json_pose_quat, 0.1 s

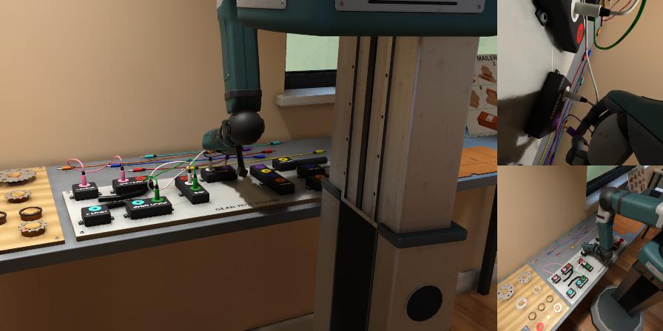R 49 -483 71, -54 -68 -50, 77 -64 3, 0, tips 19 37 106, 19 55 108, 6 45 64. Base. Camera 347 693 426, -27 -91 -31, -96 28 2
{"arm": {"position": [0.049, -0.483, 0.071], "rotation": [0.223, 0.786, 0.363, -0.448], "gripper": 0.000, "thumb": [0.019, 0.037, 0.106], "index": [0.019, 0.055, 0.108], "middle": [0.006, 0.045, 0.064]}, "base": [0.000, 0.000, 0.000]}

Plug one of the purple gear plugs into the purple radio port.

{"arm": {"position": [0.050, -0.483, 0.071], "rotation": [0.223, 0.786, 0.363, -0.449], "thumb": [0.019, 0.049, 0.099], "index": [0.021, 0.042, 0.100]}}
